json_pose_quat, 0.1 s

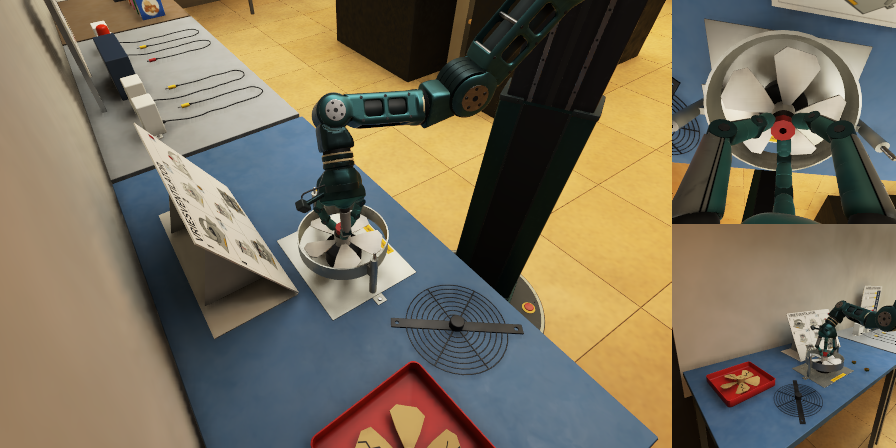R 466 -283 101, -1 0 -100, -75 -66 1, 24, tips 0 -21 152, 17 10 153, -17 10 152. Base. Camera 958 26 717, -58 -38 -72, -52 86 -4
{"arm": {"position": [0.466, -0.283, 0.101], "rotation": [0.003, 0.910, -0.414, -0.003], "gripper": 0.024, "thumb": [0.000, -0.021, 0.152], "index": [0.017, 0.010, 0.153], "middle": [-0.017, 0.010, 0.152]}, "base": [0.000, 0.000, 0.000]}

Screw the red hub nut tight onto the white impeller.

{"arm": {"rotation": [0.002, 0.776, -0.631, 0.001], "gripper": 0.008, "thumb": [0.000, -0.011, 0.148], "index": [0.003, 0.001, 0.145], "middle": [-0.005, 0.003, 0.146]}}
